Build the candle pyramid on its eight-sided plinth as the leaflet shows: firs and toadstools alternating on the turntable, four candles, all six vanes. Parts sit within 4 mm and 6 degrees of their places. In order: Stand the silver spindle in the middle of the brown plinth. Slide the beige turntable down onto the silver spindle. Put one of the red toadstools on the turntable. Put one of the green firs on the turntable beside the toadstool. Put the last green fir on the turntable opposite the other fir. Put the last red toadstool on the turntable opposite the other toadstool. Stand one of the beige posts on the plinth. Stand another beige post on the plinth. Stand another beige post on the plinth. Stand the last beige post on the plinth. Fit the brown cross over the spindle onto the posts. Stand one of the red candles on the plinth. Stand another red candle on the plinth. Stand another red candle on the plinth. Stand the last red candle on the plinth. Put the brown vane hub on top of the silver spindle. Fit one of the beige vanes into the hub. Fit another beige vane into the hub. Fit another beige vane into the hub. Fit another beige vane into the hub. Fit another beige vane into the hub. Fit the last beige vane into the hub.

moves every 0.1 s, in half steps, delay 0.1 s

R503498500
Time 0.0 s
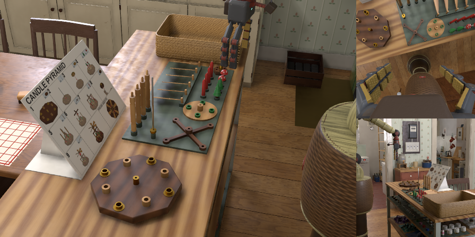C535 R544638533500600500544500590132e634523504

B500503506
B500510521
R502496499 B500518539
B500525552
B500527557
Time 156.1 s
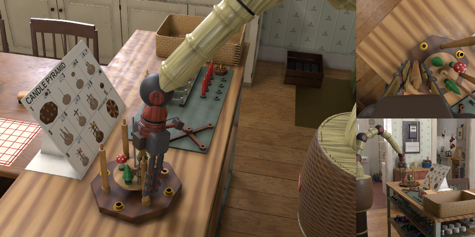C535 R480697462488599491439500580034e566558477

hold
R501484502
R503470500
R504448502
R504428502
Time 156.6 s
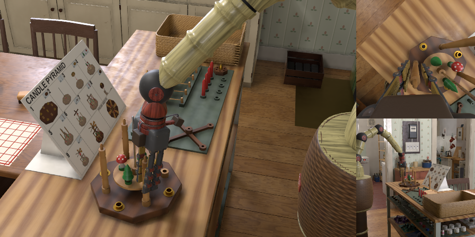C535 R480693462488599491439500579034e567556477

R501404502
R501390502
R506394508
R511408519502500499500
R523432543
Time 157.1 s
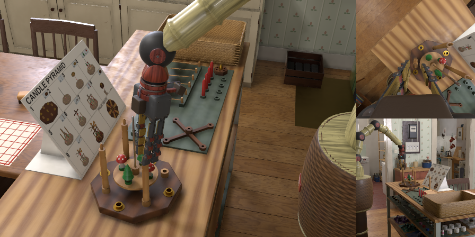C535 R480668463488599491439499580034e577546478

R535450569500502500500
R547472597499504498500
R549486613499504498500
R539498622
R521500625502504499500
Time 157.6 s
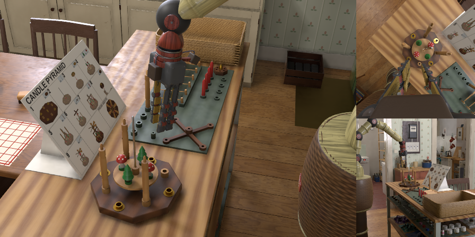C535 R490659485488599491441500581034e589538486

R505500627502504499500
R496500628502504499500
R492500629502504499500
R487500630503504500500
R482500629501506502500
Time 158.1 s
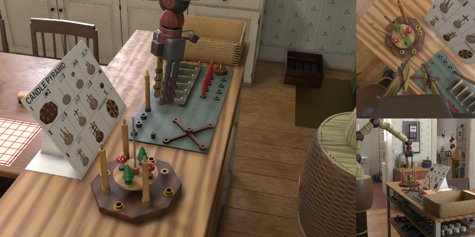C535 R489660519488599491444501583034e587540498

R478500627
R475500626502504499500
R475502626503504500500
R472500626503504500500
R475502623501504502500
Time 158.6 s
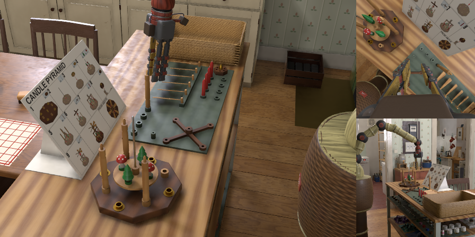C535 R483660550488599492447501585034e578548514

R475508623501504502500
R478516617503504500500
R481528597503504500500
R485538572
R490538541501502502500
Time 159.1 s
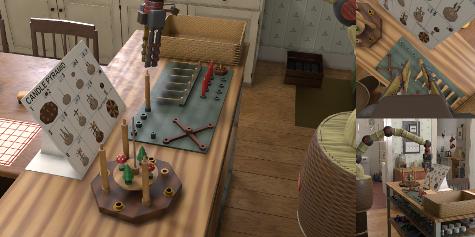C535 R475666583489599492450501586034e568563532

R496530518
R500518503
R502508496
R501502494
hold
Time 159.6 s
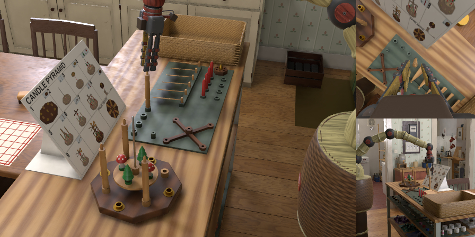C535 R474672588488599492450501587034e565570536

hold
hold
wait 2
R504496495
R503496493
hold
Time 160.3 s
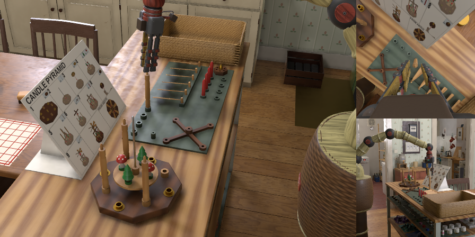C535 R474672588488599492450501587034e565570536

R502494496
hold
hold
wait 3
R502504496
R502516496
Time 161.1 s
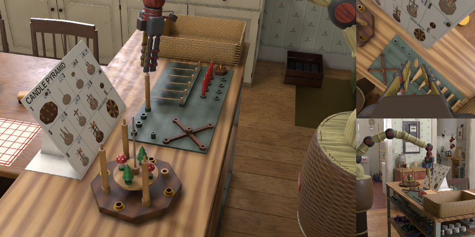C535 R474672587488599492450501587034e565569536

R502536496
R500552497503500500500
R503568498
R503574498
R503572498
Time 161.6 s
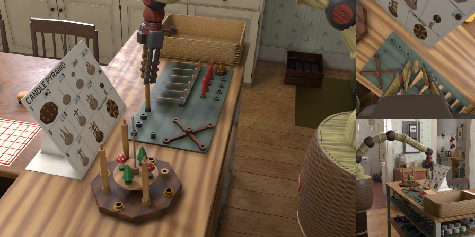C535 R474686587488599493450500587034e563574537

R502562496
R502546496
R503532498
R502514499
R503504498
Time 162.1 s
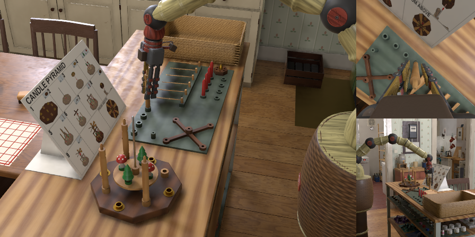C535 R474701587488599493450500587034e560582539

hold
hold
R500496497500502500466
hold
hold
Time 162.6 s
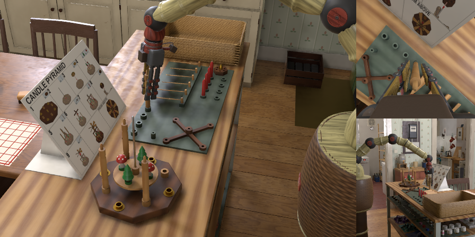C535 R474701587488599493451500587034e560582539

hold
hold
hold
hold
hold
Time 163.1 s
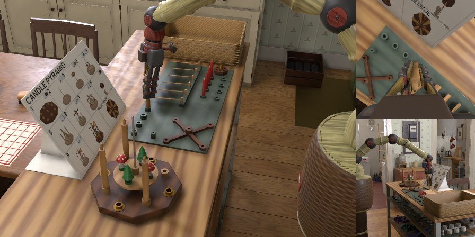C535 R474701587488599493451500587017e560582539

hold
hold
hold
hold
R503486498
R502474496
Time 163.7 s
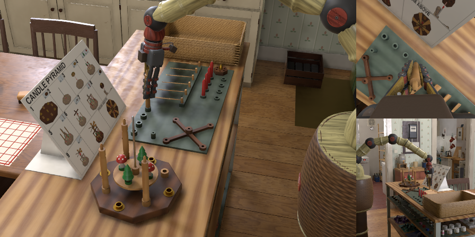C535 R474701587488599493451500587016e560582539

R503454493
R504440485
R509434461
R514440433500502500500
R517452404500504500500
